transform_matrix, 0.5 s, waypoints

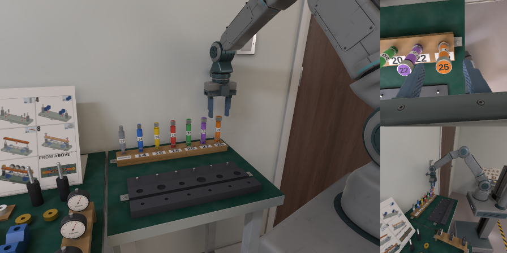R 614 -104 136, -1 0 -100, -30 -95 0, 56. Base. Camera 12 471 392, 76 -55 -35, -59 -81 1
matrix: 0.953 -0.302 -0.006 0.614 -0.302 -0.953 0.002 -0.104 -0.007 0.000 -1.000 0.136; gripper: 0.056
base: 0.000 0.000 0.000

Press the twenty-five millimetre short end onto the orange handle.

matrix: 0.953 -0.302 -0.006 0.550 -0.302 -0.953 0.002 -0.084 -0.006 0.000 -1.000 0.201; gripper: 0.110
